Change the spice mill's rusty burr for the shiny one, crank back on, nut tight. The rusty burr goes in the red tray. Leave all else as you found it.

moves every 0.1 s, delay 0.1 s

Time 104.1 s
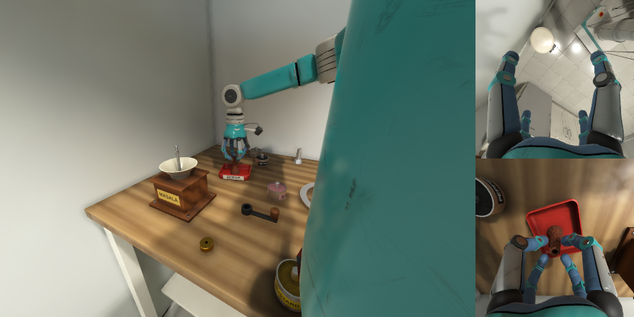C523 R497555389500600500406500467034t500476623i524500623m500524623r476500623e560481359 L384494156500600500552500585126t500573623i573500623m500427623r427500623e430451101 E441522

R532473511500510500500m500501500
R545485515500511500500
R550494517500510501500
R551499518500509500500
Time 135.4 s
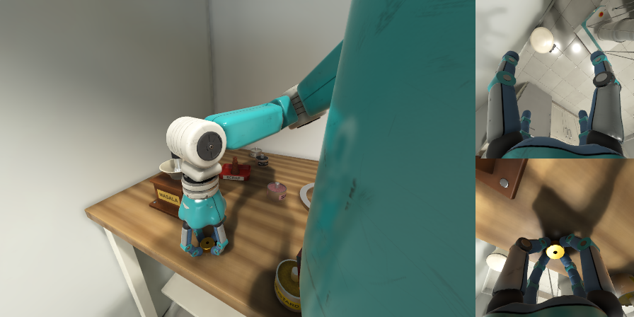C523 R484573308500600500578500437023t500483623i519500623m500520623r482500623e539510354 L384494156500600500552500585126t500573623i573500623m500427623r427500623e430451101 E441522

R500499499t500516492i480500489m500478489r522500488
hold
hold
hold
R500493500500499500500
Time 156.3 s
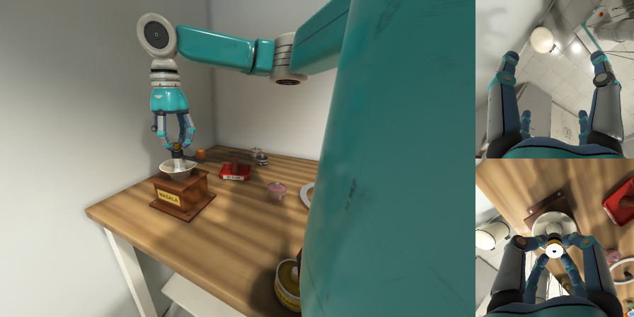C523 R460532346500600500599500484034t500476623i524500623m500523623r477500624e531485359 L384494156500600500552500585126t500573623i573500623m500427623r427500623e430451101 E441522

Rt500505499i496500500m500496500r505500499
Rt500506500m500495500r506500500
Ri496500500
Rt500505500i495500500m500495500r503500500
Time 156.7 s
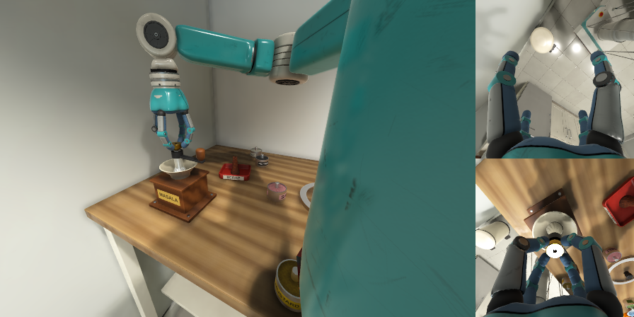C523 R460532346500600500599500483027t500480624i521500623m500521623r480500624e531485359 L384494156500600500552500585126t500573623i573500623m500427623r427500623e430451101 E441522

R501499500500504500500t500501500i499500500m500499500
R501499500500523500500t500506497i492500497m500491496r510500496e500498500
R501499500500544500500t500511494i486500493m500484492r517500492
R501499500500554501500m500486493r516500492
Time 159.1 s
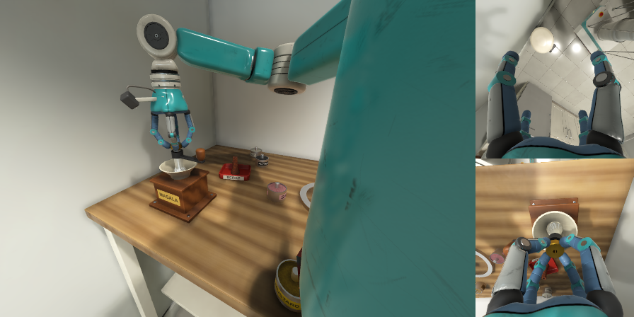C523 R460532346500600500503500600023t500482623i519500623m500519623r482500623e530490359 L384494156500600500552500585126t500573623i573500623m500427623r427500623e430451101 E441522

R501499500500556501500
R500499500500556500500
R501498500500552500500
R501499500500533500500
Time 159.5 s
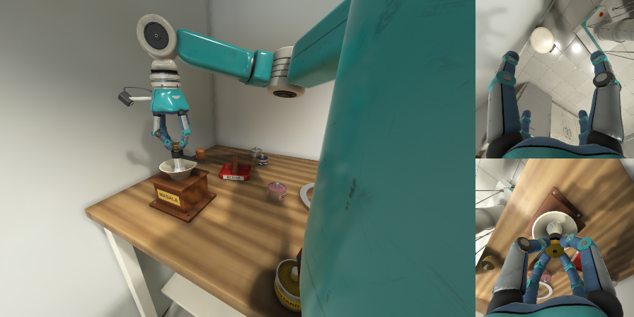C523 R460532346500600500567500574023t500482623i519500623m500519623r482500623e530492358 L384494156500600500552500585126t500573623i573500623m500427623r427500623e430451101 E441522

R501499500500512500500
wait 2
Rt500507497i490500496m500490496r511500495
Rt500502499i497500499m500497499r504500499
Rt500499500i501500500m500501500r499500500
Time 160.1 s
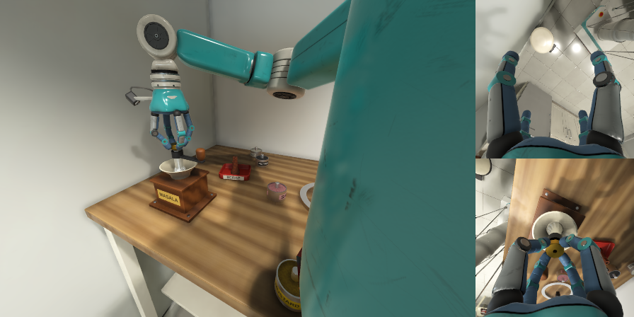C523 R460532346500600500575500566024t500481623i519500623m500519623r482500623e530493358 L384494156500600500552500585126t500573623i573500623m500427623r427500623e430451101 E441522

R501498500500496500500t500498500i502500500m500502500r498500500
R500499500500477500500t500497500i503500500m500503500r497500500
R500499500500457500500m500503500
R501499499500446500500r498500500
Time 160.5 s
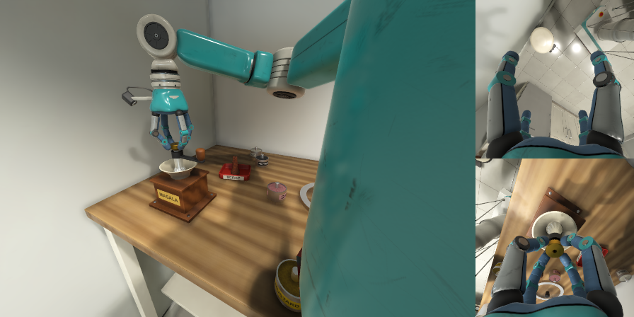C523 R460532346500600500550500587030t500478623i522500623m500522623r479500624e530492358 L384494156500600500552500585126t500573623i573500623m500427623r427500623e430451101 E441522

R501499499500444500500t500499500m500501500r497500500
R501499500500444500500t500499500m500501500e500493501
R500498500500444500500
R500498500500444500500t500499500i501500500
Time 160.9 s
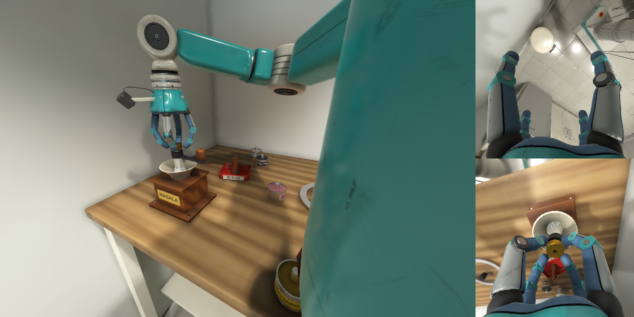C523 R460532346500600500469500595032t500477623i523500623m500523623r476500624e531490359 L384494156500600500552500585126t500573623i573500623m500427623r427500623e430451101 E441522

R501499499500444500500
R501499500500444500500
R501499500500444500500
R500499500500444500500
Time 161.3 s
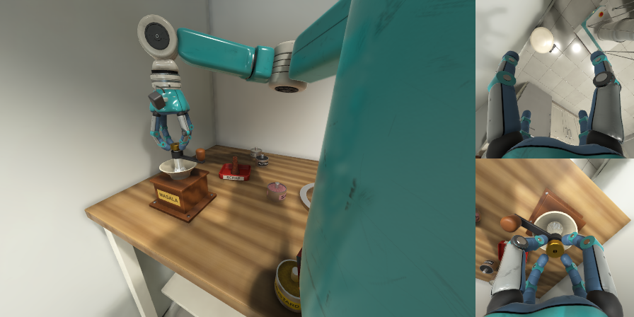C523 R460532346500600500409500542033t500476623i524500623m500523623r476500624e531489359 L384494156500600500552500585126t500573623i573500623m500427623r427500623e430451101 E441522

R500498499501444500500
R501498499501444500500
R501499499500444499500
R500499500500444499500
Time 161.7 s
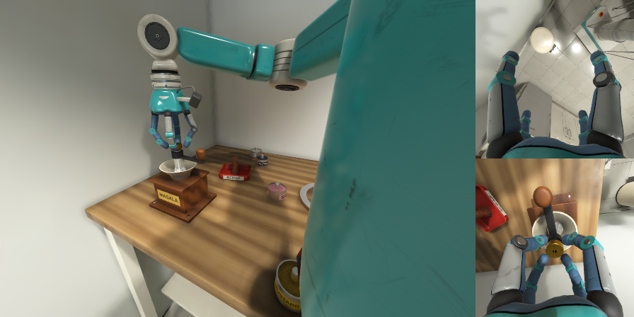C523 R460532346500600500408500461033t500476623i524500623m500523623r476500624e531488359 L384494156500600500552500585126t500573623i573500623m500427623r427500623e430451101 E441522

R500499500500444500500
R501499500500444500500
R501498500500444500500
R500498500500443500500
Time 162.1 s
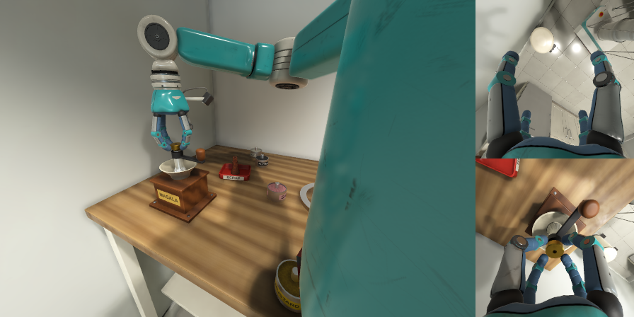C523 R460532346500600500476500403033t500476623i524500623m500523623r476500624e531487359 L384494156500600500552500585126t500573623i573500623m500427623r427500623e430451101 E441522

R500499499500443500500e501493501
R501499499501444500500
R501498500501444500500
R501499500500444500500
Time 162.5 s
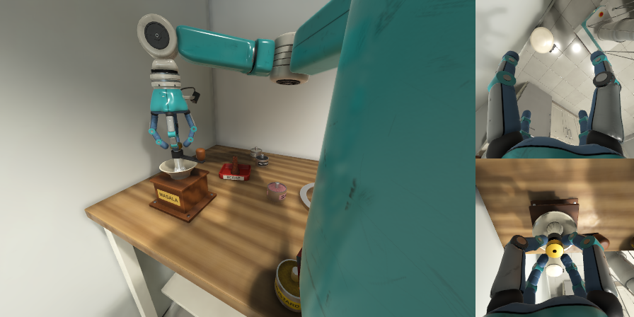C523 R460532346500600500547500412033t500476623i524500623m500523623r476500624e531485359 L384494156500600500552500585126t500573623i573500623m500427623r427500623e430451101 E441522

R501499500500444499500
R501499500500444499500
R500498499500448500500
R500498499500467500500
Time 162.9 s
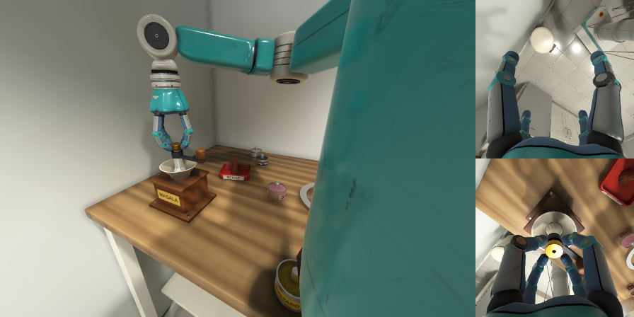C523 R460532346500600500596500473033t500476623i524500623m500523623r476500624e531484359 L384494156500600500552500585126t500573623i573500623m500427623r427500623e430451101 E441522

hold
R501499500500498500500
hold
hold
Rt500504500i496500500m500496500r505500499
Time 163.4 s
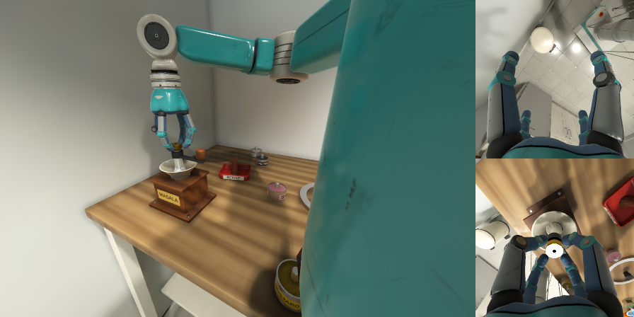C523 R460532346500600500599500484033t500476623i524500623m500523623r476500624e531484359 L384494156500600500552500585126t500573623i573500623m500427623r427500623e430451101 E441522

Rt500505500r506500500
Rt500505500i495500500m500495500
R500499500500504500500t500501500i495500500m500495500r505500500
R500499500500523501500i495500500m500498500r500500499
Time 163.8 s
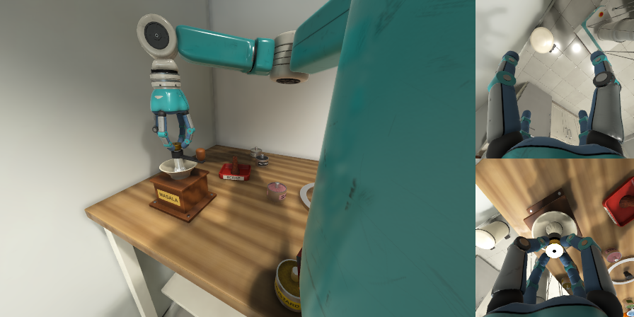C523 R460532346500600500598500482026t500480624i520500623m500520623r480500624e531484359 L384494156500600500552500585126t500573623i573500623m500427623r427500623e430451101 E441522

R501499499500544501500t500506497i494500497m500493497r509500496
R501499499500554500500t500511495i486500493m500486493r516500492
R500499499500555500500t500511495m500486493
R500499500500556500500
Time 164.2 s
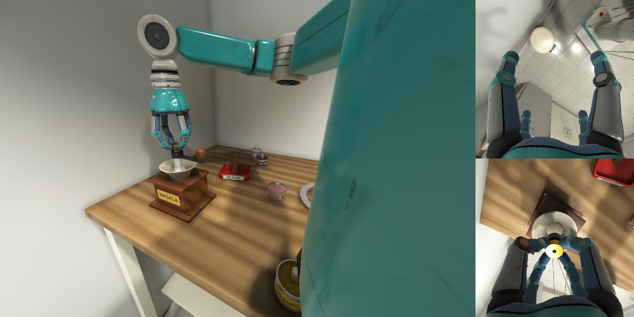C523 R460532346500600500562500421023t500482623i518500623m500518623r482500623e531485359 L384494156500600500552500585126t500573623i573500623m500427623r427500623e430451101 E441522

R501498500500556500500t500509496
R501498500500556500500
R501498500500556501500e500499500
R501498500500557501500
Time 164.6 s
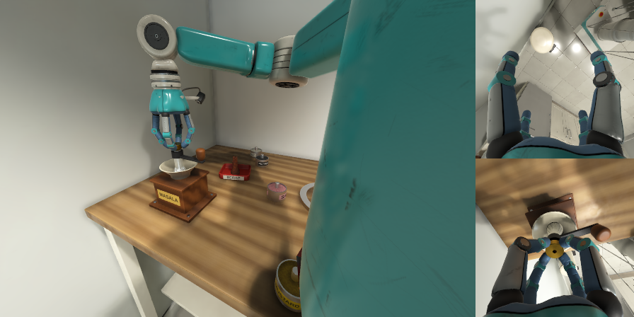C523 R460532346500600500484500401023t500482623i518500623m500518623r482500623e531486359 L384494156500600500552500585126t500573623i573500623m500427623r427500623e430451101 E441522

R501498500500557500500
R501499500500556500500
R501499500500556500500
R501498500500556500500
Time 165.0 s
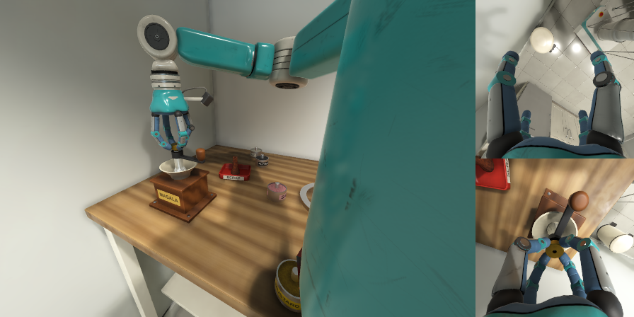C523 R460533346500600500416500445023t500482623i518500623m500518623r482500623e531487359 L384494156500600500552500585126t500573623i573500623m500427623r427500623e430451101 E441522

R501498500500557500500
R501499500500557501500t500510495i485500492m500485492r516500492
R501499500500556501500t500512494i484500491m500483491r518500491
R501498500500556500500t500513494i482500490m501482490r520500490e500500500
